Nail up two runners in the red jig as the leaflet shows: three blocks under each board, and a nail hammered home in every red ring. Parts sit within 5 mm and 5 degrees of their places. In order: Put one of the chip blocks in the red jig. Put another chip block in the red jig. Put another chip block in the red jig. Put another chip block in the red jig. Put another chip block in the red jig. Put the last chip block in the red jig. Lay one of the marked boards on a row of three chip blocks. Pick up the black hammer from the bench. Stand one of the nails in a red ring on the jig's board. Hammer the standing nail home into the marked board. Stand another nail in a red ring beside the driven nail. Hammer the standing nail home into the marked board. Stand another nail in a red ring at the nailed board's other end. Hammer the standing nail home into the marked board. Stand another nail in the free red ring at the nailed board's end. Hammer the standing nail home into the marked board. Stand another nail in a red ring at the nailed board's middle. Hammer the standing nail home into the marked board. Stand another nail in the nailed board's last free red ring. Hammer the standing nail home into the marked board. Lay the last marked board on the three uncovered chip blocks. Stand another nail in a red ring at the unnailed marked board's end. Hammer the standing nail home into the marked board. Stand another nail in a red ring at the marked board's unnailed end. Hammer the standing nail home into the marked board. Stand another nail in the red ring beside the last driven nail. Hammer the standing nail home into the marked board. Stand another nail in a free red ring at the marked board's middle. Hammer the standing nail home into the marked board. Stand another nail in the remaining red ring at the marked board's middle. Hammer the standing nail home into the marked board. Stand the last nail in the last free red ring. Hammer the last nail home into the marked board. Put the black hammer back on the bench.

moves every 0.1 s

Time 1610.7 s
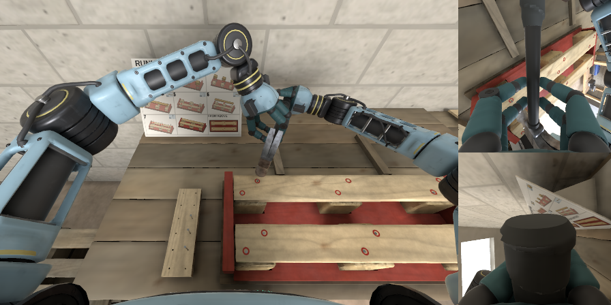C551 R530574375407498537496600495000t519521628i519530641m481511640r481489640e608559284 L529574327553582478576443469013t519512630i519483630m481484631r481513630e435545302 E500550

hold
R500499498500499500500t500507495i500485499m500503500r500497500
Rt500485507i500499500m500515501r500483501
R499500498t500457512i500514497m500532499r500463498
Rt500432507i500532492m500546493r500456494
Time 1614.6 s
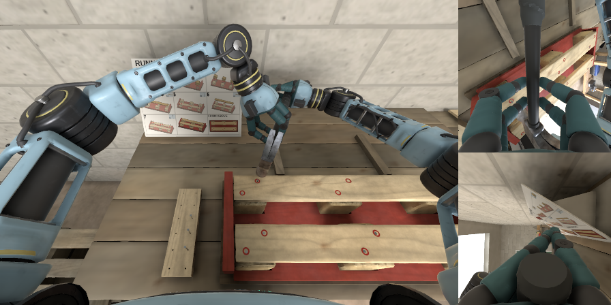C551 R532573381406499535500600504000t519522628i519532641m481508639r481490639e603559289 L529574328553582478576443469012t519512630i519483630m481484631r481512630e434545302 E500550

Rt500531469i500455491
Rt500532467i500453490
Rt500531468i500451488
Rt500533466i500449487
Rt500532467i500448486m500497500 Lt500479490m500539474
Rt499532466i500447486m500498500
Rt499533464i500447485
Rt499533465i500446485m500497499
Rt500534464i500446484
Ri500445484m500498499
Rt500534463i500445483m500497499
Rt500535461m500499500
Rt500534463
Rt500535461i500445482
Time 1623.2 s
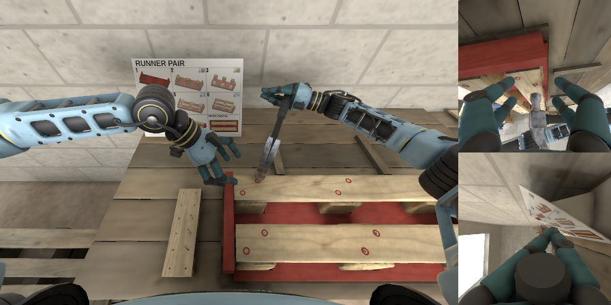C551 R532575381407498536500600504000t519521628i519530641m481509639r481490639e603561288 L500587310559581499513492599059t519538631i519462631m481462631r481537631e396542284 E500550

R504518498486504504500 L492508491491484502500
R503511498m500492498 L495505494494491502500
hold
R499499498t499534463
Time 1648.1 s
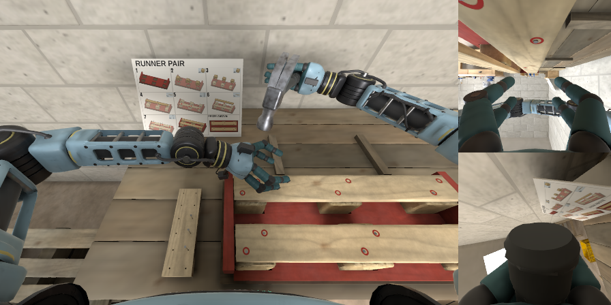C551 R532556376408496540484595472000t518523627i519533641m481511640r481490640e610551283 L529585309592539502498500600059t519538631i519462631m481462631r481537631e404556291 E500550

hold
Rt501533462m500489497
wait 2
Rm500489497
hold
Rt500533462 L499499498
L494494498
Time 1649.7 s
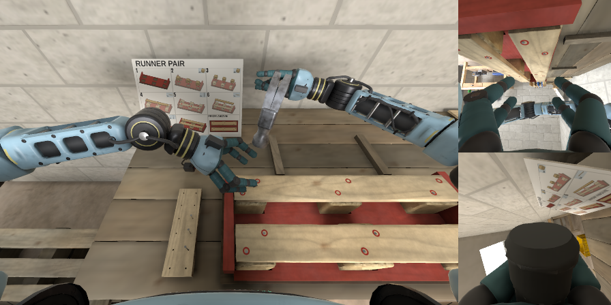C551 R525559373406495533486596474000t519523627i519533641m481510640r481490640e608553285 L510580304584554495508497600060t519538631i519462631m481462631r481538631e391553281 E500550

R450519474503485500500e481509517 L465515482503512518500
R449520474503484499500e478509518 L465515482503512519500
R449520474502484499500e475510519 L466516482503512519500
R450520474503484499500t500533462e472510520 L466516481503511519500
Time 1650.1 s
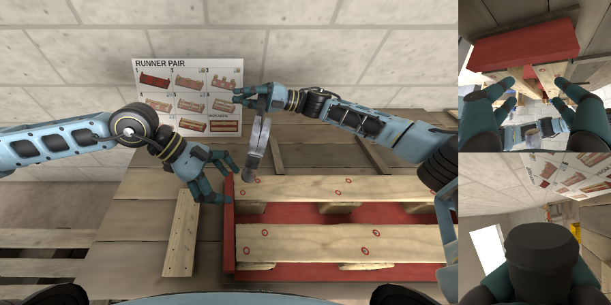C551 R505567362401493512491598482000t518523627i519533641m481511640r481490640e601557291 L496586297567572485524497597060t519538631i519462631m481462631r481538631e388550277 E500550

R450519474503484499500e469509520 L468515482503511518500
R450520474503485498500e467506520 L476511487502508514500
R452519474502485498500
R466513481500490498500 L496502497
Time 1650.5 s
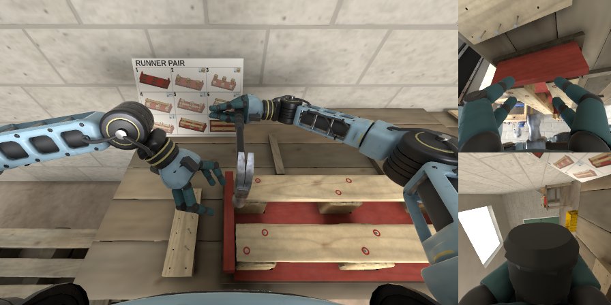C551 R488574353400494492495599490000t518523627i519533641m481511640r481490640e590561297 L489590293555582482532499595060t519538631i519462631m481462631r481538631e387548276 E500550

R482506489m500490498
hold
hold
Rm500489498
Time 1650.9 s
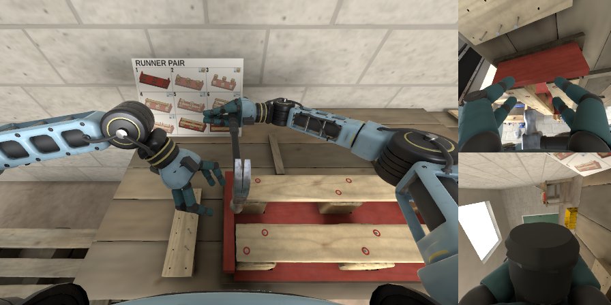C551 R485575351401494490495599491000t518523627i519533641m481513640r481490640e587562298 L489590293554582482532500595060t519538631i519462631m481462631r481538631e387548276 E500550

R501498499495499497500m500487497
Rt501533462
R500498499496500497500m500486497
Rm500489497 L501500499
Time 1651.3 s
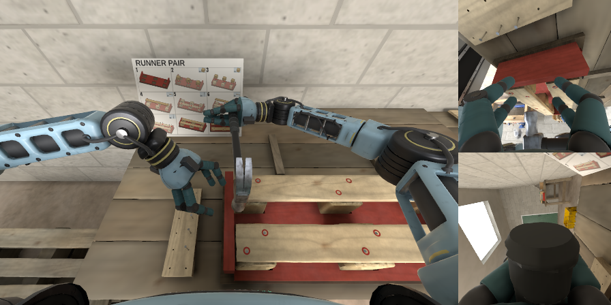C551 R485575351401495490496599491000t519523627i519533641m481512640r481490640e587561299 L489590293554582481533500595060t519538631i519462631m481462631r481538631e387548276 E500550

hold
Rt500533462m500488497
Rm500488497
hold
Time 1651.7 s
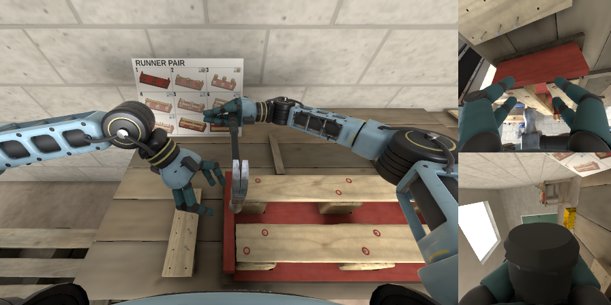C551 R485575351401495490496600491000t519523627i519533641m481510639r481490640e587561298 L489590293554582481532500595060t519538631i519462631m481462631r481538631e388548276 E500550

hold
B496500500
B485500500
B469500500
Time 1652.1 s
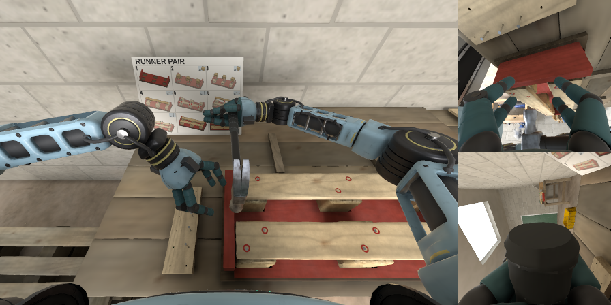C552 R485576351401495490496599490000t519523627i519533641m481509639r481490640e587561298 L489590292554582481533500595060t519538631i519462631m481462631r481538631e387548275 E500550

R501496494496500498500 B458500500
B457500500
Rm500490498 B465500500
B481500500
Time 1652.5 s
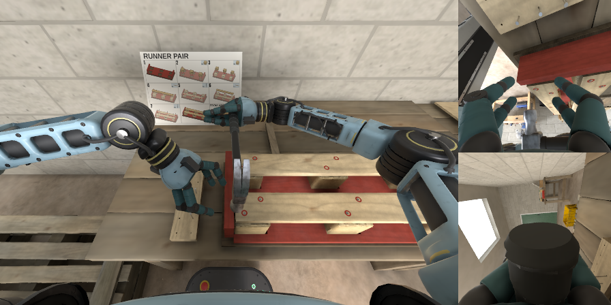C551 R486575352401496490496600491000t519523627i519533641m481511640r481490640e588561302 L489590294554582482532499595060t519538631i519462631m481462631r481538631e387548280 E500550

Rt499533462
Rm500490498
Rm500490498
hold
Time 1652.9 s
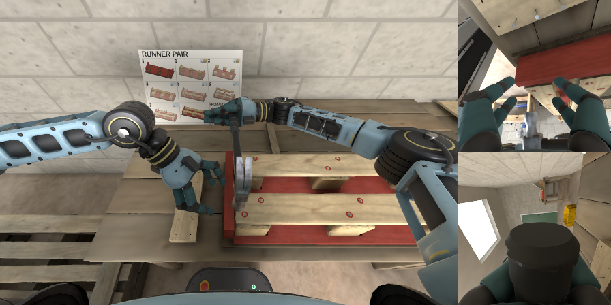C551 R486576351401495490496599490000t518523627i519533641m481513640r481490640e587561298 L489590293554582481532500595060t519538631i519462631m481462631r481538631e388548275 E500550

Rt500533462
hold
Rm500488498
hold
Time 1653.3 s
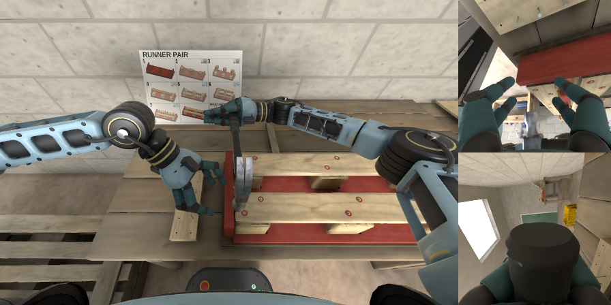C551 R486575352401496490496600491000t518523627i519533641m481514640r481490640e587561298 L489590293554582481532500595060t519538631i519462631m481462631r481538631e387548276 E500550

hold
hold
hold
R500490497495499499500m500487497
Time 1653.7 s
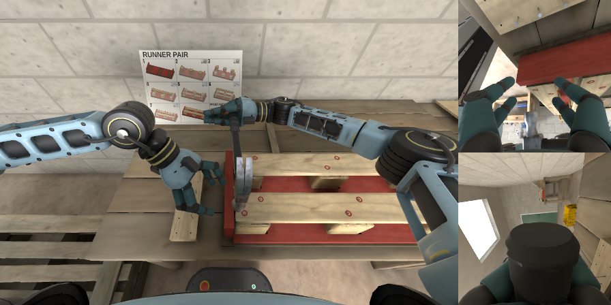C551 R486575352401495490496600491000t518523627i519533641m481514640r481490640e587561299 L489590293554582482532500595060t519538631i519462631m481462631r481538631e387548276 E500550

R500471497490498500500
R505413505470497498500
R510374511455496496500t501533462m500486496e498432502
R504447503479498497500m500484496e499470502
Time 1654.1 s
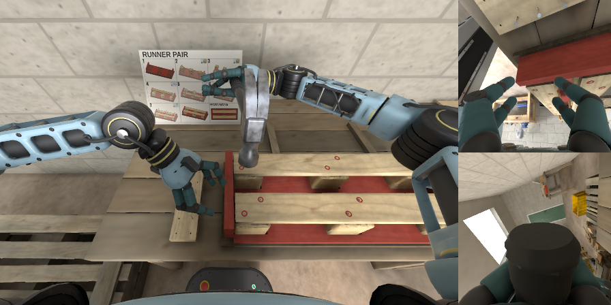C551 R487546354401493488498593462000t519523627i519533641m481509639r481490640e588550299 L489590293554582481533500595060t519538631i519462631m481462631r481538631e387548276 E500550

R493569488519502500500m500485496e497537499
R485670478553505503500m500491497e488595495
R485680476560505505500m500504501e474603489
R495568488523503501500t500533462m500507502e492540495
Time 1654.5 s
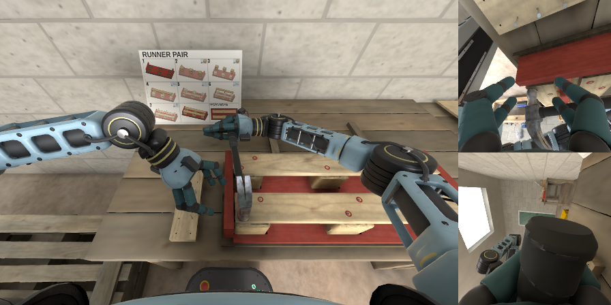C551 R483595348401493489492599513000t519524627i519533641m481504638r481487640e584570297 L489590293554582481532500595060t519538631i519462631m481462631r481538631e387548275 E500550

R505431504476499496500m500507502e512459505
R516333517446496494500r500505499
R517320518441495495500m500503501r500503499e506398506
R507428504478498499500i500469496m500491499r500501500e501458502 Le501501502
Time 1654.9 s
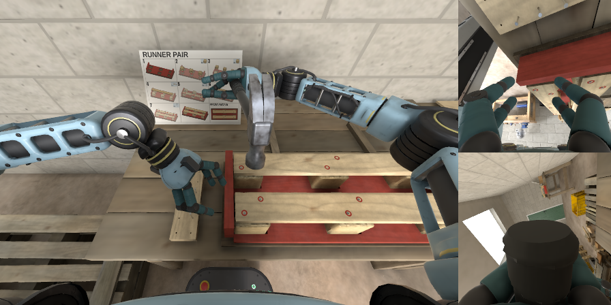C551 R487554353401494488498595468000t519523627i519532641m481517641r481489640e588550299 L489590293554582482533500595060t519538631i519462631m481462631r481538631e387548276 E500550

R494564488524502502500i500466495e497533500
R485667478558505505500i500462494m500493499e488597494
R485679476562506506500i500456494m500499500e475603488
R494567488524503502500t499530464i500452492m500497499e492541493
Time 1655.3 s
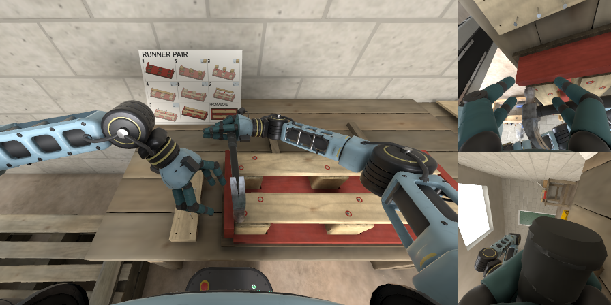C551 R483594348401492489490598516000t519527625i519539641m481511640r481485641e584570297 L489590293554582481532500595060t519538631i519462631m481462631r481538631e387548276 E500550

R505431504476499497500i500450491m500498499r500499500e513459504
R515334516448495494500i500447490r500506499e521405509
R517319518443495495500i500443488m500501500r500505499e508398506
R507426505475497497500i500451491m500489499r500503500e502457502
